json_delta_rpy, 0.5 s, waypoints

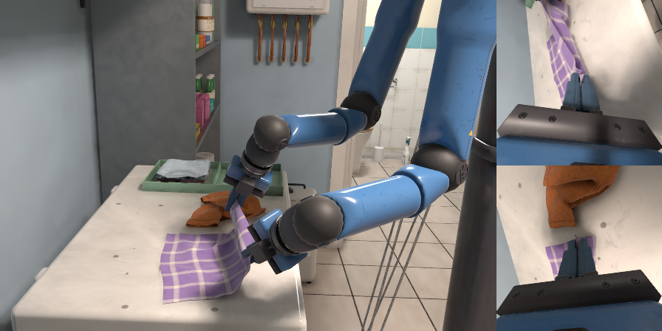R 500 64 79, 37 -35 -86, -92 -3 -39, 6. L 448 297 75, 45 -67 -60, -56 31 -77, 6. Base. Camera 435 1150 502, 3 -96 -29, -100 -4 2

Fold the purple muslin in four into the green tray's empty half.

{"right": {"position": {"x": -19.8, "y": -5.8, "z": -23.8}, "rotation": {"roll": 7.0, "pitch": 2.9, "yaw": -3.9}, "grip": 0.00}, "left": {"position": {"x": -19.3, "y": -5.3, "z": -22.4}, "rotation": {"roll": 12.0, "pitch": -0.6, "yaw": -9.9}, "grip": 0.00}}
